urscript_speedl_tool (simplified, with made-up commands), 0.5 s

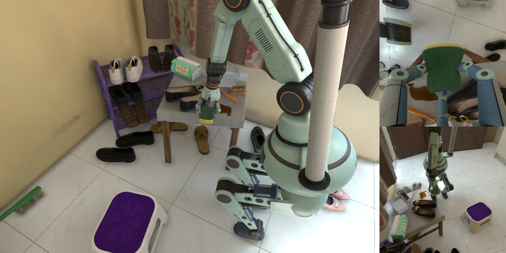R 96 806 956, -7 100 -2, -73 -4 68, 57, tips 0 -35 148, 32 19 147, -32 18 147. Camera 1348, 0 69 73, 100 -1 0

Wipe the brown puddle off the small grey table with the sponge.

speedl(in_tool([-0.253, -0.112, -0.016, 0.02, -0.01, 0.00]), a=5)
rq_move(179)
set_thumb([0.000, 0.000, 0.000])
set_index([0.002, 0.001, 0.002])
set_middle([0.000, 0.000, 0.000])
